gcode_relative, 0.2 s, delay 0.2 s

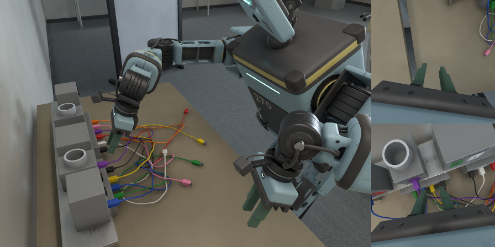R 657 -63 159, 42 -6 -90, -15 -99 0, 32. L 446 353 197, 27 -11 -96, -34 -94 1, 32. Base. Camera 739 675 680, -34 -77 -53, -91 41 0

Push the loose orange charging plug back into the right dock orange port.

T1 G91 G1 X-10.5 Y-56.1 Z-13.9 A0.1 B0.0 C-10.3 S31.7
